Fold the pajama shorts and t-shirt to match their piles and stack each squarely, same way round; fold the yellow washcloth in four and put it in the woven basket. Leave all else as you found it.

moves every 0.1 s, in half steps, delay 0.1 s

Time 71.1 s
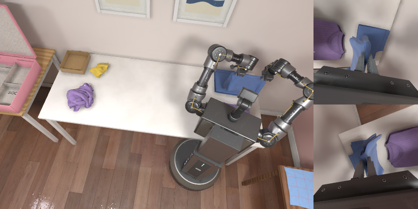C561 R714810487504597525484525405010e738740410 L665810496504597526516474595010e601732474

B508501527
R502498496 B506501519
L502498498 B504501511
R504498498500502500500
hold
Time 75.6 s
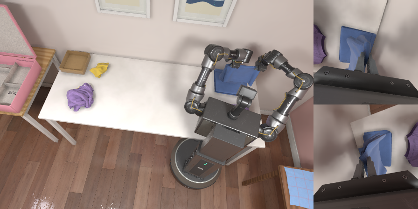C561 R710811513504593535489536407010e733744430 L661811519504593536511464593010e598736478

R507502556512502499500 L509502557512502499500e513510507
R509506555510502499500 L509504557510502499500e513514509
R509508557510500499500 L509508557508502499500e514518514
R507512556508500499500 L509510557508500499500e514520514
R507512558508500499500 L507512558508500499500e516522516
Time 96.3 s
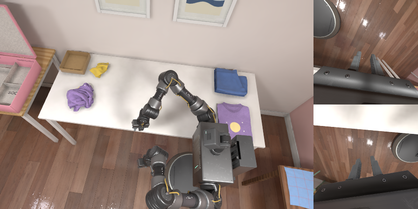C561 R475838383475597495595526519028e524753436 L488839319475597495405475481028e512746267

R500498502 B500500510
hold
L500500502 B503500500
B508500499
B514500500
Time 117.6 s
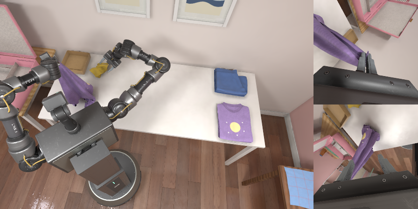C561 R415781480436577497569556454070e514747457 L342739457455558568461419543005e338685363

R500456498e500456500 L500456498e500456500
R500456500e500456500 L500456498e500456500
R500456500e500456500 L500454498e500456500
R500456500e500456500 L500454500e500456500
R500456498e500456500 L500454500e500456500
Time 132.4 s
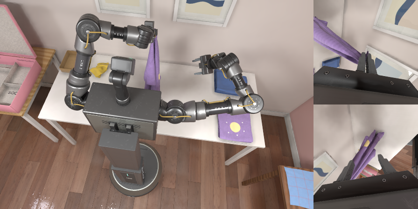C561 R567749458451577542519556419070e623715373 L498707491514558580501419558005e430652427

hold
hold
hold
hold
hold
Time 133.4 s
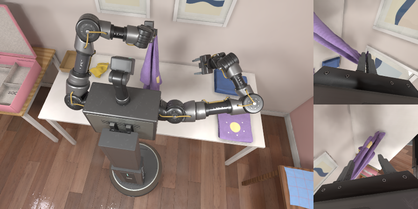C561 R567749458451577542519556419070e624715373 L498707491514558580501419558005e430652427

hold
hold
hold
hold
hold
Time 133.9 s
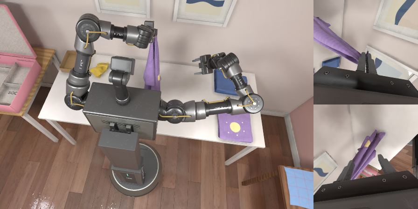C561 R567749458451577542519556419070e624715373 L498707491514558580501419558005e430652427

hold
hold
hold
hold
hold
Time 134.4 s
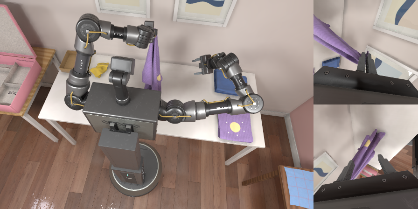C561 R567749458451577542519556419070e624715373 L498707491514558580501419558005e430652427

hold
hold
hold
hold
hold
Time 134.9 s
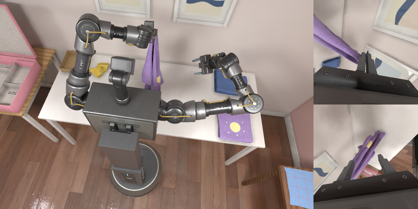C561 R567749458451577542519556419070e624715373 L498707491514558580501419558005e430652427

hold
hold
hold
hold
hold
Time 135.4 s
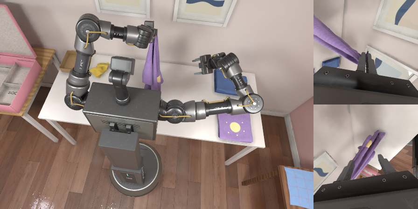C561 R567749458451577542519556419070e624715373 L498707491514558580501419558005e430652427

hold
hold
hold
hold
hold
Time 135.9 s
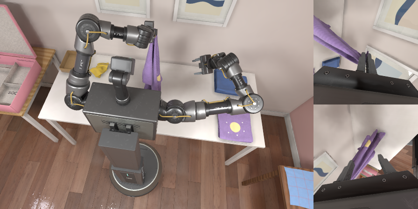C561 R567749458451577542519556419070e624715373 L498707491514558580501419558005e430652427

hold
hold
hold
hold
hold
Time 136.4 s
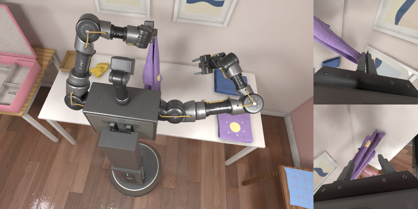C561 R567749458451577542519556419070e624715373 L498707491514558580501419558005e430652427

hold
hold
hold
hold
hold
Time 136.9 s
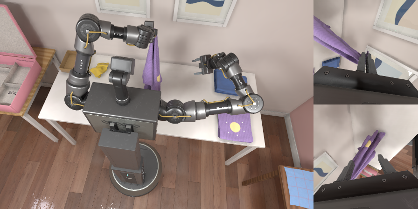C561 R567749458451577542519556419070e624715373 L498707491514558580501419558005e430652427

hold
hold
hold
hold
hold
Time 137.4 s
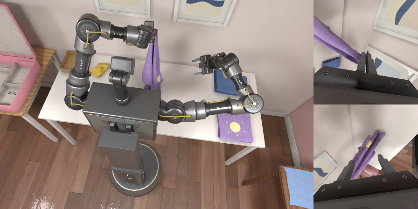C561 R567749458451577542519556419070e624715373 L498707491514558580501419558005e430652427

hold
hold
hold
hold
hold
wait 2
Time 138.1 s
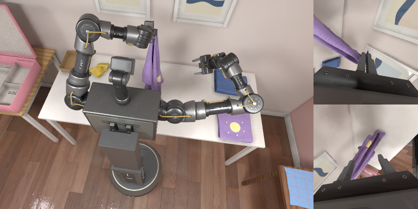C561 R567749458451577542519556419070e624715373 L498707491514558580501419558005e430652427

hold
hold
hold
hold
hold
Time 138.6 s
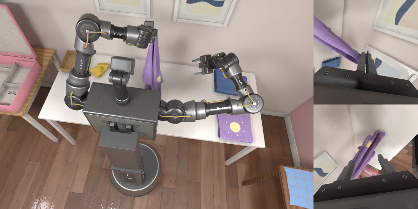C561 R567749458451577542519556419070e624715373 L498707491514558580501419558005e430652427

hold
hold
hold
hold
hold
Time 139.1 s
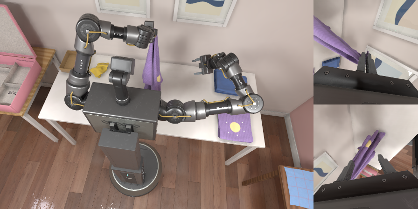C561 R567749458451577542519556419070e624715373 L498707491514558580501419558005e430652427

hold
hold
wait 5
R496502502504496498490 L496498498500504500500
R493506507506490497500 L493496495500510500500
R487512512509484495500 L489494493500516500500
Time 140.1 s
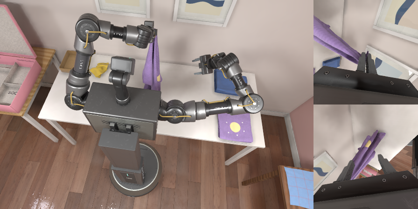C561 R567750458451577542520557420068e623715373 L498707491515558580502419558005e430652427

R484514514513480492500 L485492494500522498500
R482516516515480490500 L483490494500524498500
R484516518515478490500 L481490492500524498500
R484518516515478490500 L483490490500524500500
R486516516515478492500 L485492490500524500500
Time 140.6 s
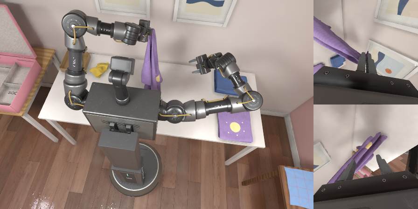C561 R563753462449575541538563432060e623715376 L494705489530558576513419557005e416650431

R486516516515478492500 L487490489500524500500
R486516516515478492500 L487490489498524500500
R484516516515478492500 L485490492498524500500
R484516516515478492500 L483492492500524500500e439508513
R486518516515478490500 L483492492500524500500
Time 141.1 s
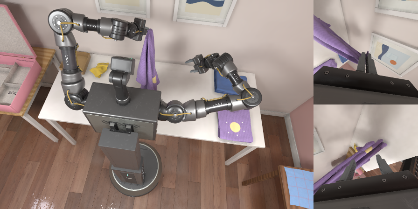C561 R560758466447574541554567449060e623715380 L491703487545558568524419553005e401651435

R486518516515478490500 L483490490500524500500
R484516516515478492500 L484490488500524500500
R484516516515480492500 L484490488500524498500
R486516516515480492500 L483492490500524500500
R486518516515478492500 L483490490500524500500
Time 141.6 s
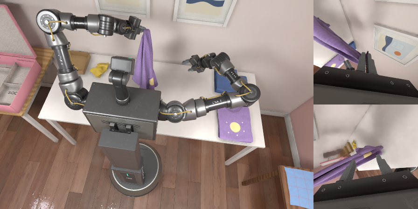C561 R556762470445573540567568469060e622714385 L487701485558558558534419547005e387655439

R486516516515478492500 L485490490500526500500
R484516514515478492500e494492519 L485492490498524500500
R483514512517480494500 L487496491500520500500
R481514510520480498500 L491500493500516500500
R483514506520482500500 L493502493500514500500
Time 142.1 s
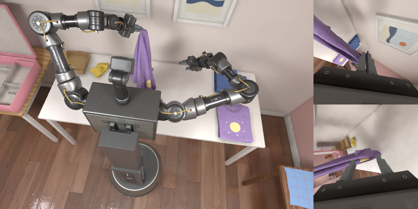C561 R551766474441570540575566494060e621714390 L483700483568558545543419539005e374661443

R482514504520482500500 L493502493500514500500
R482512504520482500500 L493502495500514500500
R481512506520480502500 L491502495500514500500e480514504
R479512507520480502500 L491502495500514500500e480512502
R479512507520482500500 L489502495500514500500e480514504
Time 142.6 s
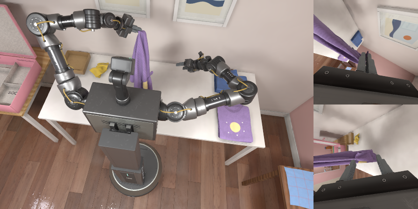C561 R547770476435564541574565516060e621717390 L481700481572558538547419534005e370664444

R481512506520482500500 L491502495500514500500e481516508
R481512506520482500500 L491502495500514500500e481516508
R481512506520480502500 L493502493500514500500e485514506
R481514506522480501500 L493502495500514500500e485516506
R483514506522480499500 L491502495500514500500
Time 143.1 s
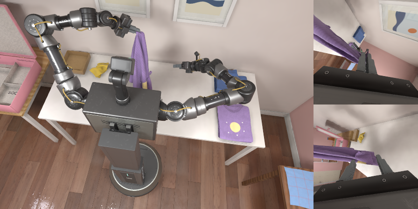C561 R542773477428557540570560539060e621719393 L479701480576558529551419528005e365668446

R480512504520482500500 L491502495500514500500
R480512504520482500500 L491502493500514500500
R480512504520482500500 L491502495498514500500
R480514504520480500500 L491502495500514500500
R480512504520480502500 L491502495500514500500
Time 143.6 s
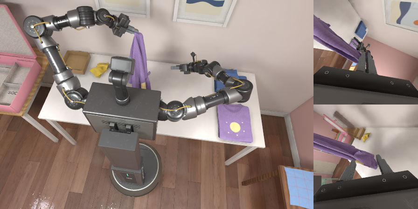C561 R538776479422550538562551560060e620722397 L477702479579558519554419522005e362672447

R480514504520480502500 L491504493500514500500
R480514504520482500500 L491502493500514500500
R480514504520482500500e491502525 L491502493500516500500
R480512504520482500500 L489502495500514500500
R482512504520480500500 L489502495500514500500
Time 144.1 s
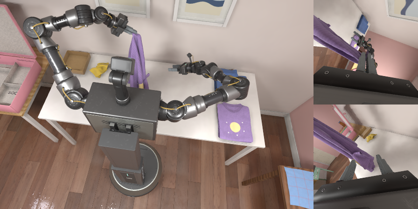C561 R533780480416544532550539577060e619724403 L475702477581558510556419515005e359675449

R480514504520480500500 L491502495500514500500
R480514504520480502500e494524521 L491502495500514500500
R480512504520482502500e494526519 L491502495500514500500
R482514504520482500500 L491502493500514500500
R482514504522480499500 L491502493500514500500
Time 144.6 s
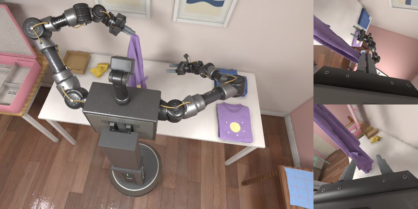C561 R528783481411539525536524590060e616728409 L473703476581558500558419508005e358677450

R480514504522480499500 L489502493500514500500
R480514502520482500500 L489502495498514500500
R480514504520482500500 L491502495498514500500
R484514504518482500500 L491502495500514500500
R486512502516484500500 L493502495500512500500
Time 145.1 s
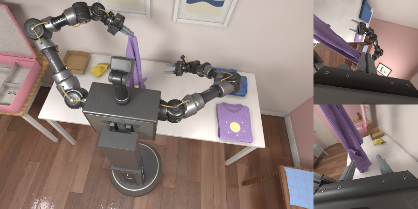C561 R523786483408536517520507598060e613731415 L471704475581558490558419502005e357680451

R490508501512488501500 L493502495500508500500
hold
hold
hold
hold
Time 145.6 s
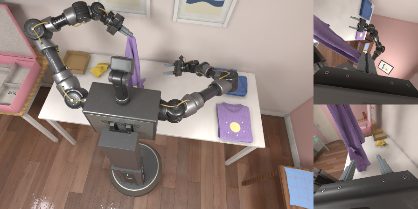C561 R522788483407534513513500599060e611732419 L470704475580558486558419499005e356681452

R500500500
hold
R498500500
R498500500
R498500500
hold
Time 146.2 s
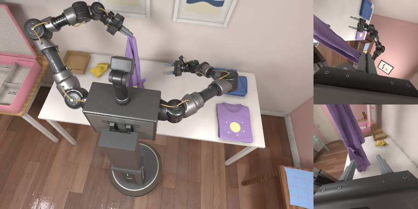C561 R521788483407534513514500599060e611732419 L470704475580558486559419499005e356681452

hold
hold
hold
hold
hold
hold
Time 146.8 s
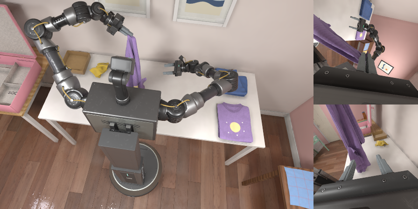C561 R521788483407534513514500599060e611732419 L470704475580558486559419499005e356681452

hold
hold
hold
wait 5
R500506502 L500510502
R500514504 L500524504e498506502
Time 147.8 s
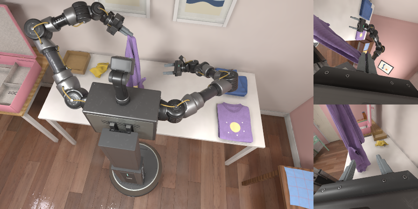C561 R521788483407534513514500599060e611732419 L470704475580558486559419499005e356681452

R501524508 L501540506e497514506
R501530510 L503548506e495518511
R501534510502500500500 L503554508e496524515
R503536512 L501556510502502498500e498524514
R504536516 L502552516
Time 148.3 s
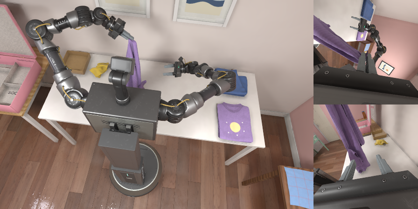C561 R522794485407534513513500599060e609735422 L470714476580558486559419499005e356684454

R502536520 L503548524
R499534526 L506542532
R500534530 L505540540
R500534534500500500500 L505538542
R502536532 L505538542
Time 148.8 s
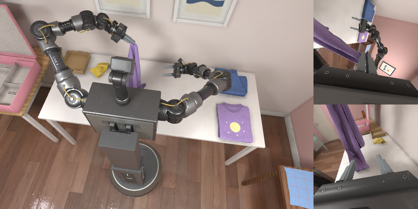C561 R522804491407534513513499599060e604742428 L471727484581557486558418498005e358691460

R500536532 L505538542
R500532532 L505534544
R498528532 L506528548
R496524535 L508518551
R494522535 L508514553
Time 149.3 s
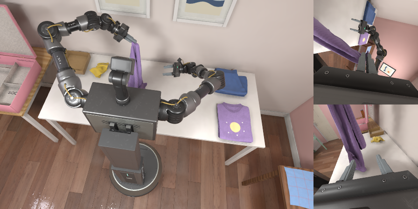C561 R522811499407534513513500599060e599748433 L473734494581557486558418498005e362695464

R494520535 L506512554
R494520535 L506514554
R494520535 L506512552
R495518529 L505510544
R496512521 L504508532
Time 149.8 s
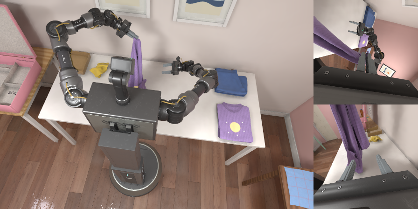C561 R521817508407534512513500599060e589755440 L475738508581557486558418498005e371698469

R497506510 L502504516
hold
L500498498
hold
hold
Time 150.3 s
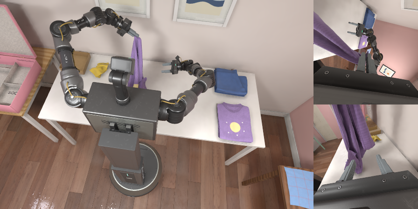C561 R520818511407534513513500599060e588757440 L475739511581557486558418498005e373699470

hold
hold
hold
hold
hold
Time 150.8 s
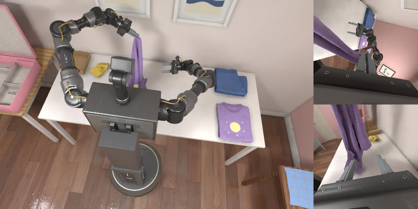C561 R520818511407534513513500599060e588756440 L475739512581557486558418498005e373699470

hold
hold
hold
hold
hold
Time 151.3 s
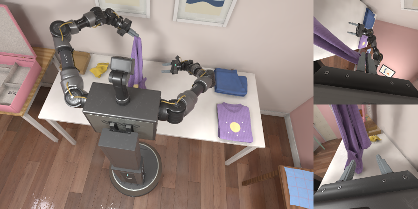C561 R520818511407534513513500599060e588756440 L475739512581557486558418498005e373699470

hold
hold
hold
hold
hold
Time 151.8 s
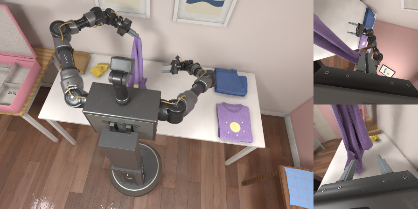C561 R520818511407534513513499599060e588756440 L475739512581557486558418498005e373699470

hold
hold
hold
hold
hold
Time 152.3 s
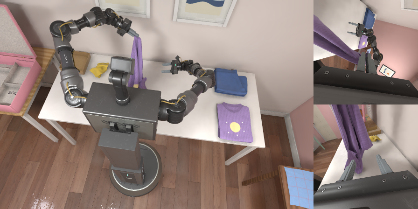C561 R520818511407534513513500599060e588756440 L475739512581557486558418498005e373699470

hold
hold
hold
hold
hold
hold
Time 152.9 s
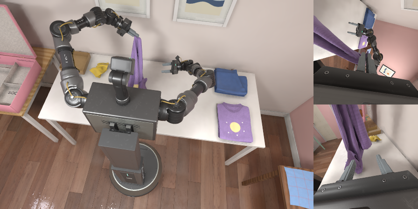C561 R520818511407534513513500599060e588756440 L475739512581557486558418498005e373699470

hold
hold
hold
hold
hold
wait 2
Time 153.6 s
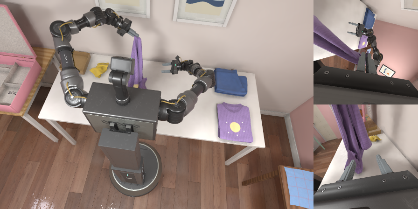C561 R520818511407534513513500599060e588756440 L475739512581557486558418498005e373699470

hold
hold
hold
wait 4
R492506501500502502500
R486514502500504504500
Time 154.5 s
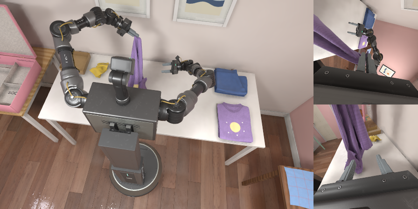C561 R520818511407534513513499599060e588756440 L475739512581557486558418498005e373699470

R476524503501506508500
R468530506503508510500
R464534506503510512500
R466536506501510512500
R466536506501510512500
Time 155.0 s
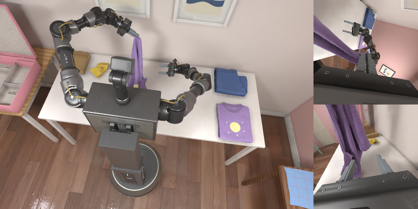C561 R513825512406527519519499598060e584765440 L475739512581557486558418498005e373699470

R467534508503510512500
R464534506503512512500
R466534506501512512500
R472528503501508510500
R480520504503506506500
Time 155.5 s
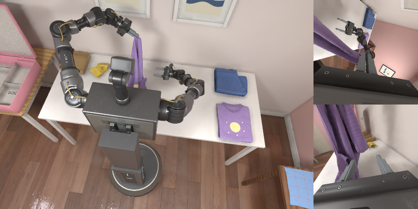C561 R505833514405517527528500596060e576778438 L475739512581557486558418498005e373699470

R488510503
R496504500500502502500
hold
hold
hold
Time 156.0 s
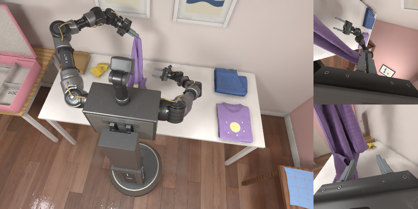C561 R503835514406515530530500595060e573783437 L475739512581557486558418498005e373699470

hold
R492500501500500498525
R482500502
R470500504500500496500
R464500502499500494500
R460500503499500494500
